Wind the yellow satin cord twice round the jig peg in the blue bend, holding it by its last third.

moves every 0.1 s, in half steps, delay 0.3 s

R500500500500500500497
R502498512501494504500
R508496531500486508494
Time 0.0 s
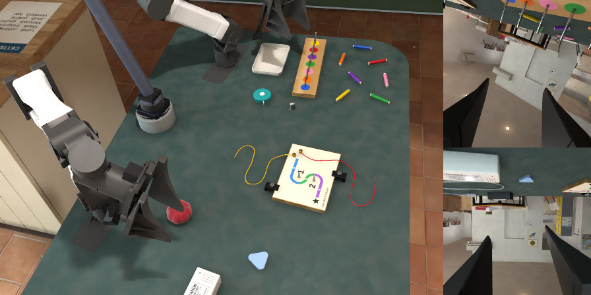C548 R463674355588540474519521596075 L537674501566525429571511570075

R510496539500484510500
R507498527500490508500
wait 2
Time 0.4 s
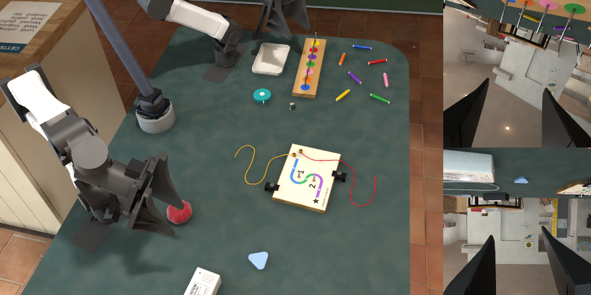C548 R465674359588543480512522597066 L537674501566525429571511570075

hold
R515496513499492506497
R530492529500484512500
R541490551499474516496
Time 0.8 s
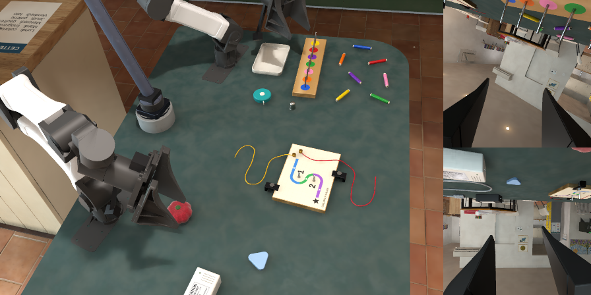C548 R465673361588544482509522597066 L537674501566525429571511570075

R542492571500468520491
R541498584500466522500
R535506587501466524496
R528514590499466525500
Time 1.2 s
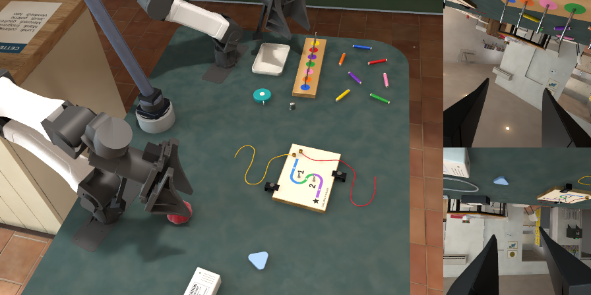C548 R472672369585552494493522597054 L537674501566525429571511570075

R524518593499466525496
R520522592499466525500
R518524590501466524495
R515528587501466524500
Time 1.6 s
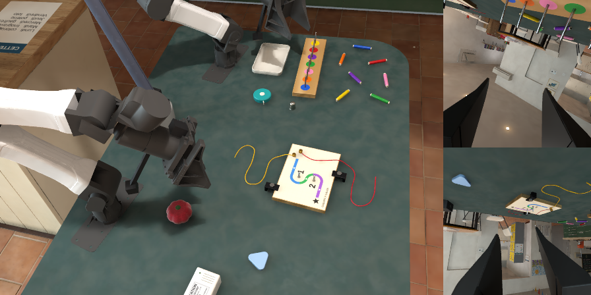C548 R478673386575564513468519593046 L537674501566525429571511570075

R512534583499466525496
R508542584499466525500
R506548582498464523495
R507554576500464522500
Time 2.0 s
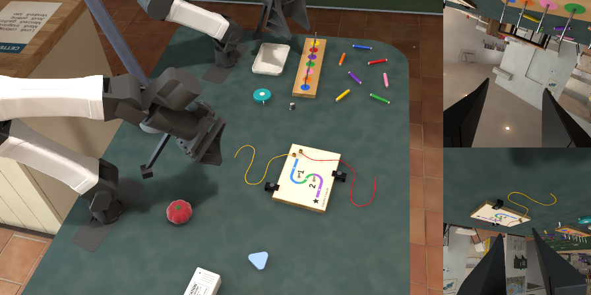C548 R482678402560575528446512583037 L537674501566525429571511570075

R509558567500468522500
R508554551501476516500
R507544533
R505526517500494502500
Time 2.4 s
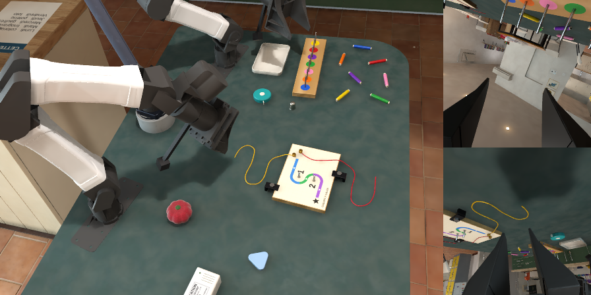C548 R483688417541582539428503569032 L537674501566525429571511570075

hold
R500504502
hold
R500502502500500500497
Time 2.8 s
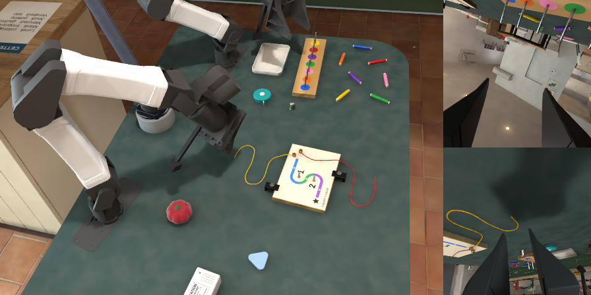C548 R485694421536584542424500565032 L537674501566525429571511570075

R510504508
R520508517500500500497
R529516523
R532522526500500500496
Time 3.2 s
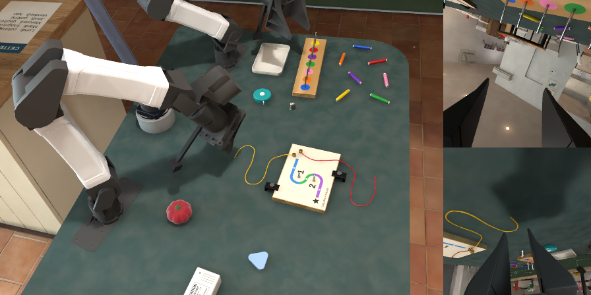C548 R485694421535584541424500565029 L537674501566525429571511570075

R530528527
R525532526
R518534519
R510532510
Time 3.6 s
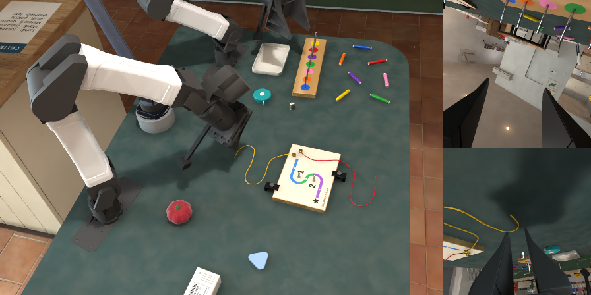C548 R490698426535584542424500565022 L537674501566525429571511570075

R505524505
R502518502500500500497
R500514502500500500497
R502516500500500498480
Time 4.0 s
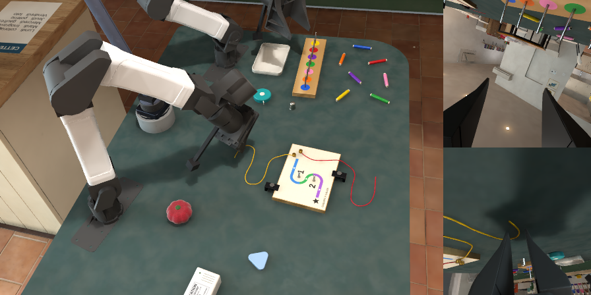C548 R493704428535584542424500565022 L537674501566525429571511570075

hold
hold
R502516498496502501500
R502512498
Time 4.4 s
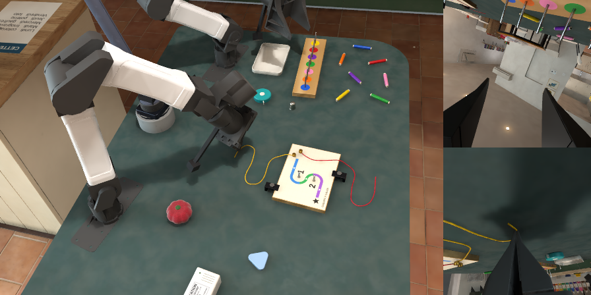C548 R493704429535583543423499564000 L537674501566525429571511570075

R502492498498504500500
R503468495498508500500
R507430493498516498500
R510396488499522496500
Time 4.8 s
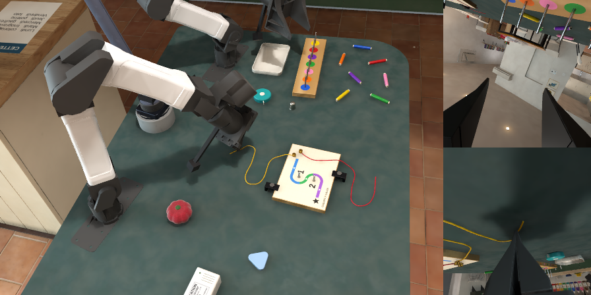C548 R493704429536583542424499565000 L537674501566525429571511570075

R510382476502524498500
R507380464502524500500
R509380451502526500500
R513382440500526498500
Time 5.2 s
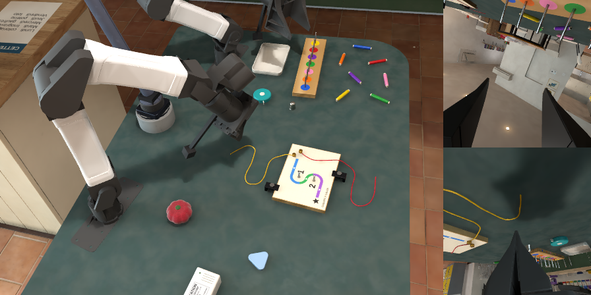C548 R494687426541583537433500574000 L537674501566525429571511570075

R513388432500526498500
R510394427500526500500
R511398420502528500500
R514404416502528498500
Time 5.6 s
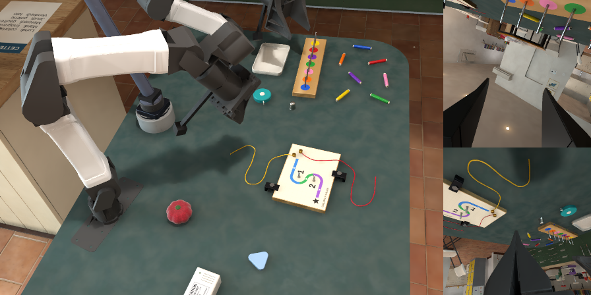C548 R496666416548583530445501584000 L537674501566525429571511570075

R522414406502528498500
R531426400502526500500
R543444396502526500500
R553462396502526500500
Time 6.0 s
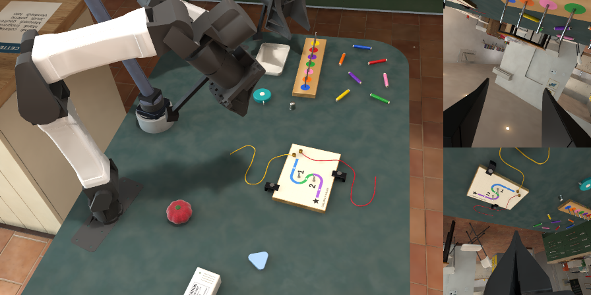C548 R499648400553582522461501592000 L537674501566525429571511570075

R564486398500524500500
R570506401500520500500
R557534417500512500500
R539556439
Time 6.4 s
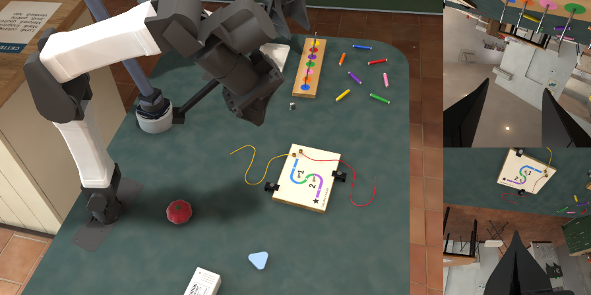C548 R509640381557581513477500597000 L537674501566525429571511570075

R514574469
R498584490
R486578503
R485560505
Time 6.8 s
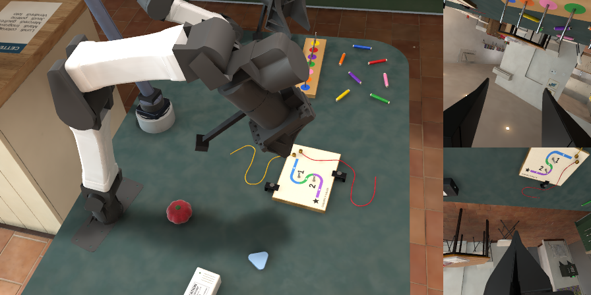C548 R517649369558581510482500598000 L537674501566525429571511570075

R491534504
R494516503
hold
hold
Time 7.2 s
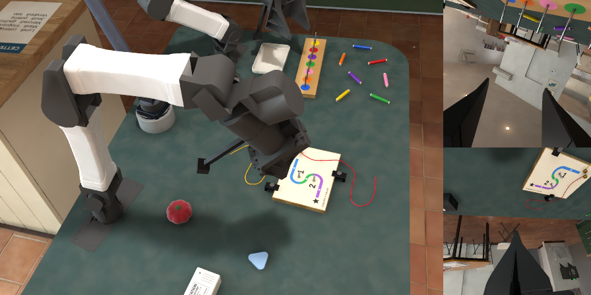C548 R515660369558581510482500598000 L537674501566525429571511570075

R492502520500496500510
R481506540500492500508
R468514565500488502500
R459522581500484502506
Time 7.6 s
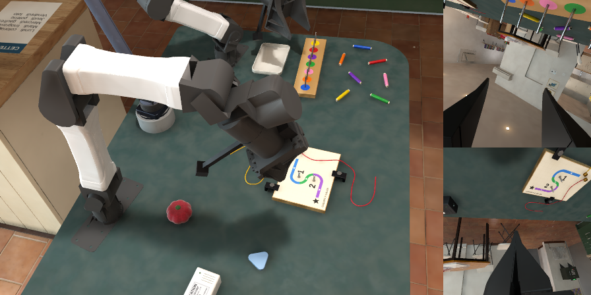C548 R514661370557581511481500598000 L537674501566525429571511570075

R449532596498482502500
R445540603498480502505
R443548605498480502500
R445552603498480502505
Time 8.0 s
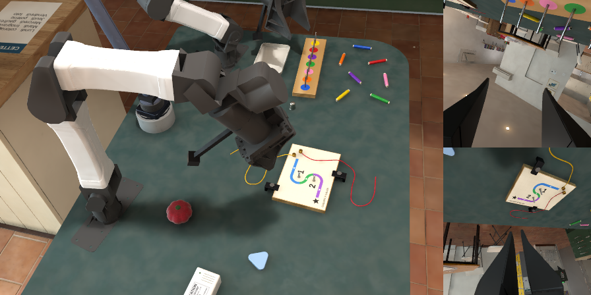C548 R507665385555582516472500596012 L537674501566525429571511570075

R445554603498480502500
R448556600498478502505
R452564597498478502500
R459574592498480502500
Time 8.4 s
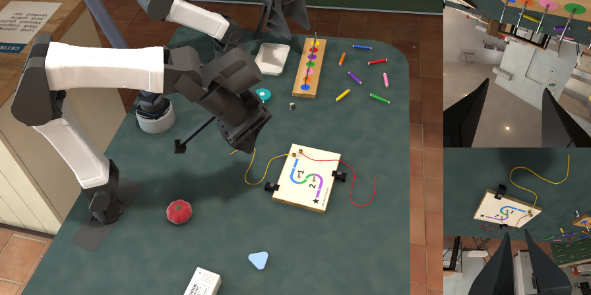C548 R497674404551583523459500591022 L537674501566525429571511570075

R471578579498486502500
R482578567500492500500
R495568546500496500500
R503552528
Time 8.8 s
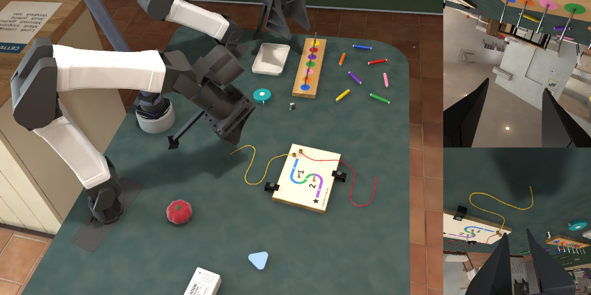C548 R490687421546584528448500585027 L537674501566525429571511570075

R507532513
hold
R500504502
hold
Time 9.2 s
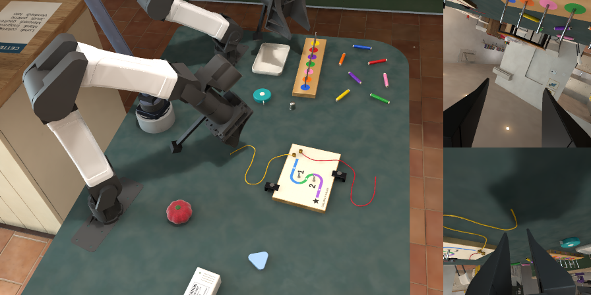C548 R489697428546584529446500584027 L537674501566525429571511570075

R502502500500500500495
R507512503
R511522506500500500496
R513528506
R509528504
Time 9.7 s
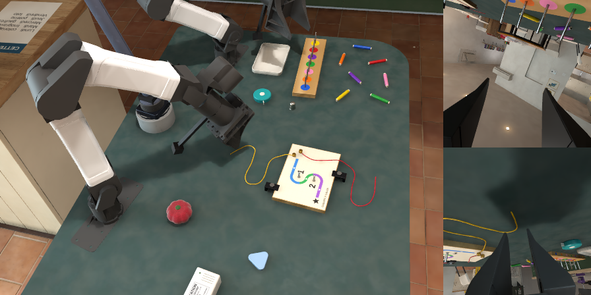C548 R490698428546584529446500584022 L537674501566525429571511570075

R504526501
R502524500
R502518500
R502518502500500500482
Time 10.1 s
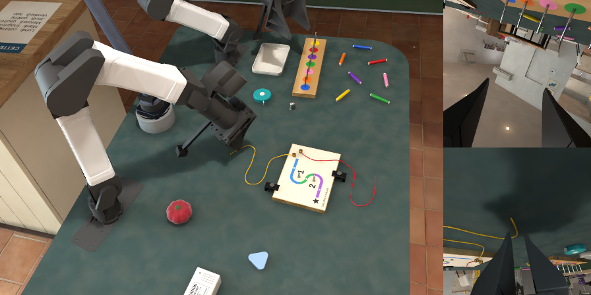C548 R492703429546584529446500584018 L537674501566525429571511570075

hold
hold
hold
R499510496
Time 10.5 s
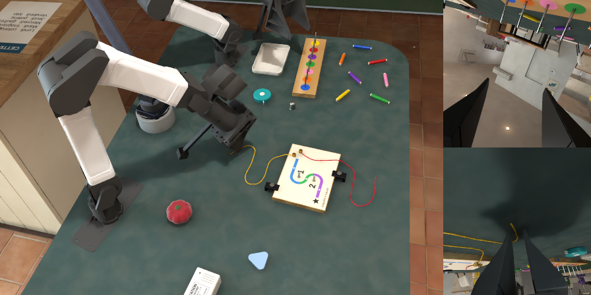C548 R492704429546584530446499584000 L537674501566525429571511570075

R499498496
R501484496
R501464494
R503450495
R505450495
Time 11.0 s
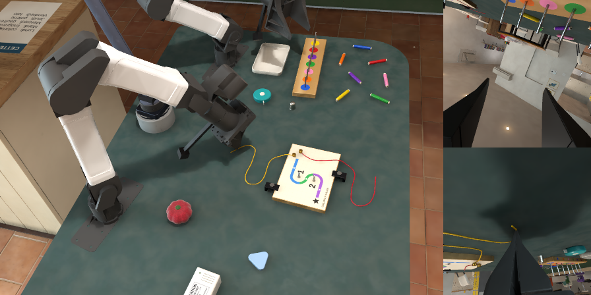C548 R492703430546584530446499584000 L537674501566525429571511570075

R505460495
R503476495
hold
hold
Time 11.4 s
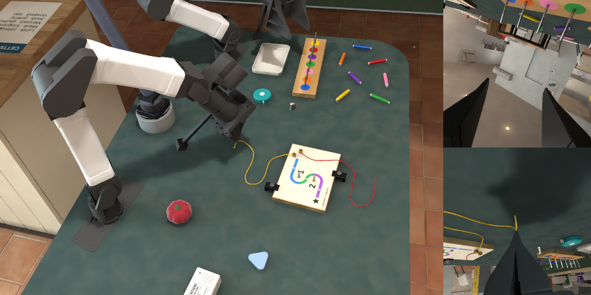C548 R492695429546584530446499584000 L537674501566525429571511570075

hold
R504482491498502498500
R505460483498506498500
R507436472500508498500
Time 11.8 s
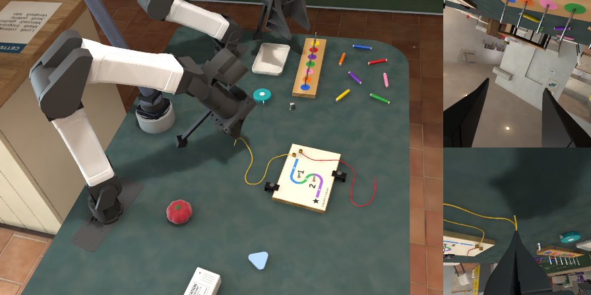C548 R492693429546584530446499584000 L537674501566525429571511570075

R507418464500510498500
R506404458500514498500
R505396452500514498500
R506394448502514500500
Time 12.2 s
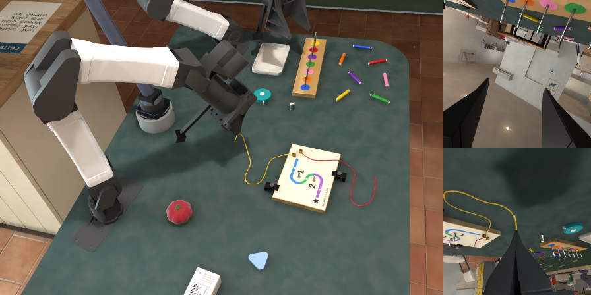C548 R494683425548583527450500587000 L537674501566525429571511570075

R509396443502516500500
R514400436502516498500
R517406429500514498500
R523418420500514498500
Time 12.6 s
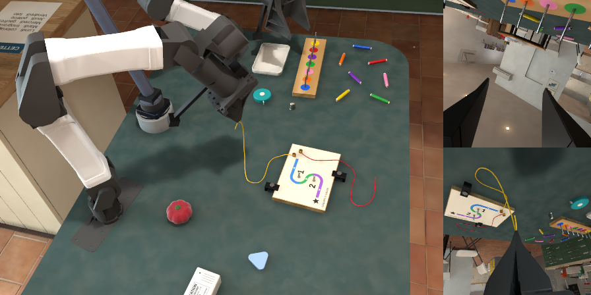C548 R495664415551583523459500591000 L537674501566525429571511570075

R527426411500514500500
R532438404502514500500
R540448402502514500500
R548464403502514498500
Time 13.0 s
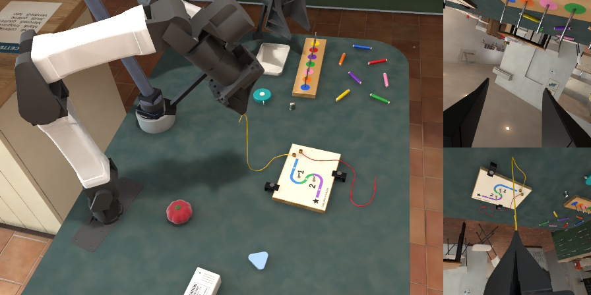C548 R499648401554582518468501595000 L537674501566525429571511570075

R556478403500514498500
R561496405500514500500
R558516411500512500500
R541540431
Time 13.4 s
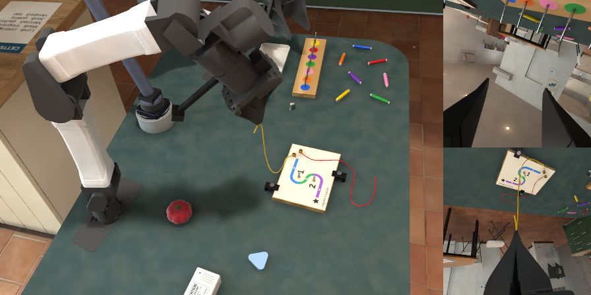C548 R508640383557581513477500597000 L537674501566525429571511570075

R522560457
R505574483
R490580500
R485568509
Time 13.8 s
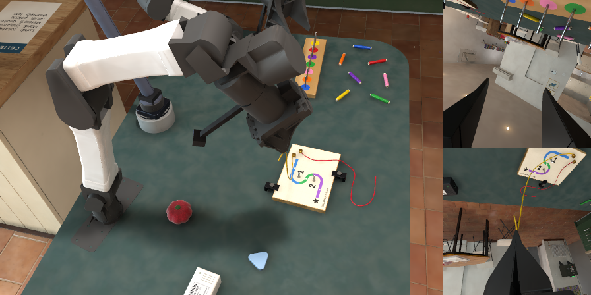C548 R516646369558581510482501598000 L537674501566525429571511570075

R487552509
R493528505
R496512503
hold
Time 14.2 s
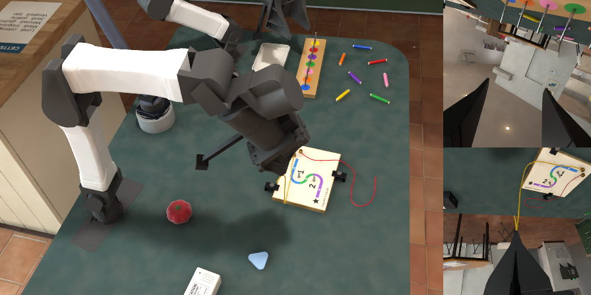C548 R514659370558581510482500598000 L537674501566525429571511570075

hold
hold
hold
hold
